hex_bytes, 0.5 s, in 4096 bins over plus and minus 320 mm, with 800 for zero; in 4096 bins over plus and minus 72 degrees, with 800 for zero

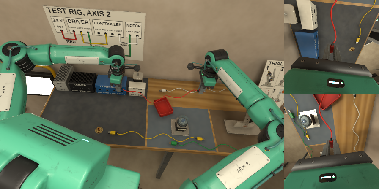R 331 671 565, 0 100 -1, 4 1 100, 12. L -90 688 581, -1 100 0, -16 0 -99, 12. Base. Camera 863, 3 79 62, 100 -4 0

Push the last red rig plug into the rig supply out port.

8067FF7FD800800800FFF7FA8017FF800800800F1876CB757F9
